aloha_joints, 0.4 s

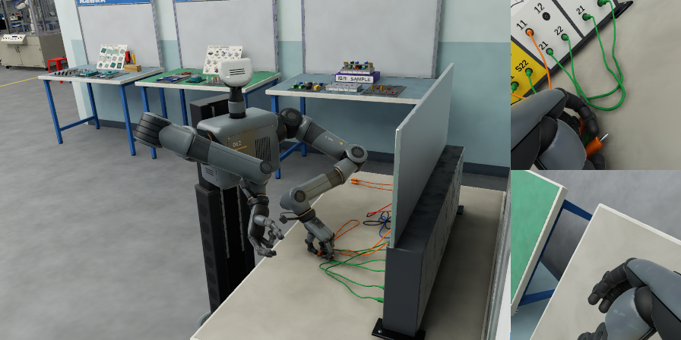R joints 121 78 -124 128 -126 66 61, 546 -242 204, 97 4 -23, -17 -56 -81, 37, tips 17 20 124, 26 73 125, 6 74 125, -13 40 67. L joints 52 42 -86 123 18 -95 111, 455 28 -2, 1 1 -100, -96 -26 -1, 12, tips 18 -27 107, 26 -66 109, 6 -44 75, -13 -40 66. Torso joints 662. Base. Camera 1465 -947 921, -75 54 -39, 60 80 -6
[0.910, 0.728, -1.506, 2.148, 0.314, -1.656, 1.946, 0.12, 0.018, -0.027, 0.107, 0.026, -0.066, 0.109, 0.006, -0.044, 0.075, -0.013, -0.040, 0.066, 2.118, 1.360, -2.159, 2.237, -2.194, 1.158, 1.068, 0.38, 0.017, 0.020, 0.124, 0.026, 0.073, 0.125, 0.006, 0.074, 0.125, -0.013, 0.040, 0.067, 0.662, 0.000, 0.000, 0.000]

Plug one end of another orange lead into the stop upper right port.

[0.907, 0.729, -1.505, 2.145, 0.321, -1.651, 1.943, 0.06, 0.018, -0.031, 0.108, 0.026, -0.062, 0.109, 0.006, -0.044, 0.075, -0.013, -0.041, 0.066, 2.118, 1.359, -2.159, 2.234, -2.193, 1.157, 1.066, 0.38, 0.017, 0.020, 0.124, 0.026, 0.073, 0.125, 0.006, 0.074, 0.125, -0.013, 0.040, 0.068, 0.662, 0.000, 0.000, 0.000]
